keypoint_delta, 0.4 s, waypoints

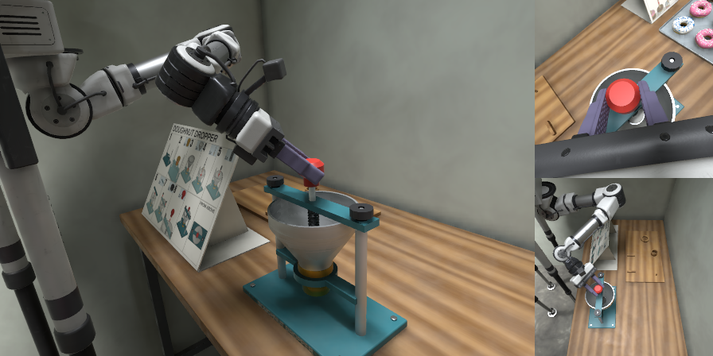R 54 149 482, 75 66 1, 2 -1 -100, 38. Base. Camera 399, -3 31 95, 100 8 0

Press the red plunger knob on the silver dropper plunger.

R501501501498503489498503509 B500500500
